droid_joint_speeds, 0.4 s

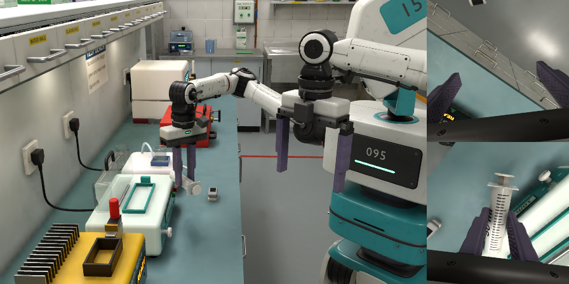R joints 20 106 -11 109 -72 93 -66, 335 -477 166, 0 1 -100, 99 -15 0, 30. L joints 136 5 -97 77 -45 98 -108, 371 -28 334, 0 0 -100, 0 100 0, 128. Torso joints 372. Camera 1081 450 698, -64 -69 -33, -73 68 0

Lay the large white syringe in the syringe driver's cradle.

[-1.34, 0.41, 0.90, -0.89, 0.33, -0.21, 0.46, 1.00, 0.00, 0.00, 0.00, -0.01, 0.00, 0.00, 0.00, 0.00, -0.001]
